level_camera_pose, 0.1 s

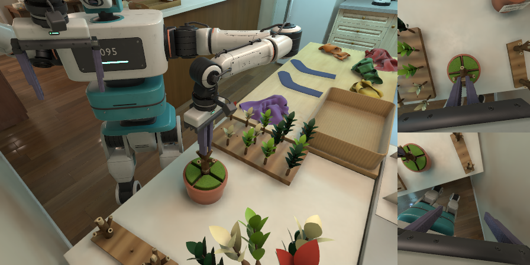R -332 266 490, -18 98 7, -88 -12 -46, 128. L 11 482 485, 0 100 0, -62 0 -78, 12. Base. Camera 694, -1 65 76, 100 2 0
R417566373482598507412488454128 L503620371500600500438500422012 B500500500

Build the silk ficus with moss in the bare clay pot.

L503622371500600500438500422000
